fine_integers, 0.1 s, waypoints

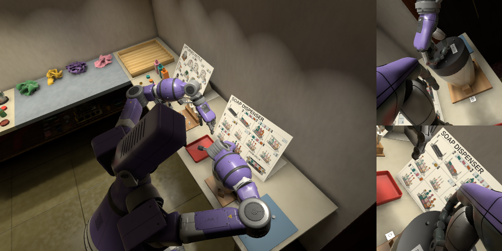R 479 13 210, 0 0 -100, 87 49 0, 4, tips 18 33 106, 19 60 108, 6 44 64, -10 42 58. L 484 184 261, 1 0 -100, -18 98 0, 45, tips 15 -6 124, 15 -88 125, 7 -44 74, -10 -40 66. Base. Camera 105 -502 1151, 26 63 -74, 87 -48 -11
47894,1329,20978,-15787,-27157,41,392,1782,3312,10598,1866,5974,10753,622,4435,6406,-981,4159,5768,48353,18395,26068,-2764,31241,-18,4456,1535,-611,12447,1533,-8782,12541,654,-4352,7404,-1021,-4040,6615,0,0,0

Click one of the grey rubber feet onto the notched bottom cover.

47415,2657,20718,-15557,-27275,-37,0,1828,3552,10479,1909,5697,10586,623,4384,6446,-980,4112,5838,48336,18367,26102,-2766,31236,-29,4496,1481,-521,12459,1439,-8804,12542,655,-4311,7359,-1022,-4033,6550,-57,-26,-3
